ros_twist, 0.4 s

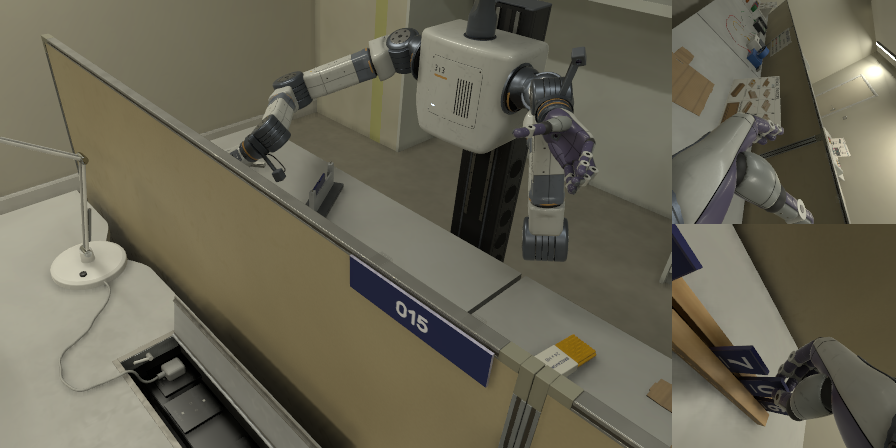R 630 -330 830, -10 -55 -83, 98 -18 0, 1, tips 16 41 123, 22 57 123, 4 58 122, -12 65 122, -28 67 109. L 488 463 1197, 100 6 2, 5 -96 26, 96, tips 15 12 123, 21 -106 124, 4 -106 125, -13 -107 122, -28 -104 102. Base. Camera 1296 855 1626, -55 -61 -57, -75 66 1

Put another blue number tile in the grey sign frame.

right_twist: {linear: {x: 0.000, y: 0.002, z: 0.129}, angular: {x: 0.00, y: 0.00, z: 0.00}}
right_gripper: {position: 0.000}
right_thumb: {thumb_x: 0.000, thumb_y: 0.000, thumb_z: 0.000}
right_index: {index_x: 0.000, index_y: 0.000, index_z: 0.000}
right_middle: {middle_x: 0.000, middle_y: 0.000, middle_z: 0.000}
right_ring: {ring_x: 0.000, ring_y: 0.000, ring_z: 0.000}
right_little: {little_x: 0.000, little_y: 0.000, little_z: 0.000}
left_twist: {linear: {x: 0.000, y: 0.000, z: 0.000}, angular: {x: 0.00, y: 0.00, z: 0.00}}
left_gripper: {position: 0.096}
left_thumb: {thumb_x: 0.000, thumb_y: 0.000, thumb_z: 0.000}
left_index: {index_x: 0.000, index_y: 0.000, index_z: 0.000}
left_middle: {middle_x: 0.000, middle_y: 0.000, middle_z: 0.000}
left_ring: {ring_x: 0.000, ring_y: 0.000, ring_z: 0.000}
left_little: {little_x: 0.000, little_y: 0.000, little_z: 0.000}
cmd_vel: {linear: {x: 0.000, y: 0.000}, angular: {z: 0.000}}
